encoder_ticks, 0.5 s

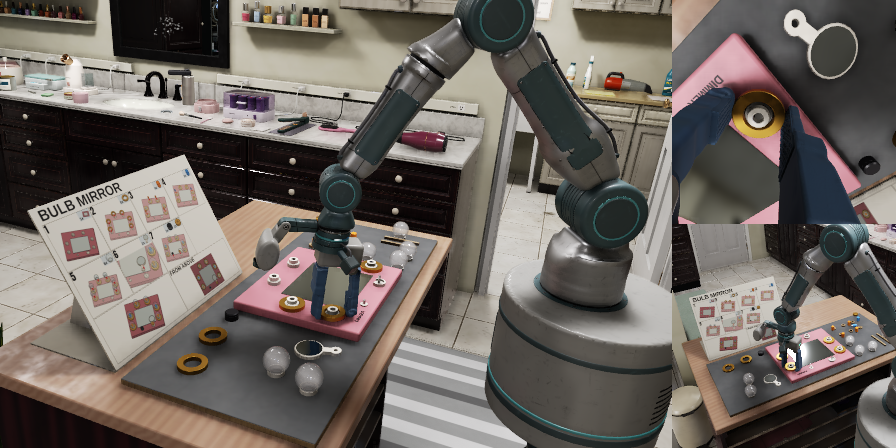R joints -49 33 115 2 26 79, 362 388 52, 5 8 -100, 51 85 10, 50. Torso joints 200. Base. Camera -321 1061 609, 65 -67 -37, -70 -71 6
1489,2426,3360,2067,2342,2944,50,200,0,0,2048

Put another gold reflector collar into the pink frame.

1489,2433,3359,2067,2337,2944,62,199,0,0,2048
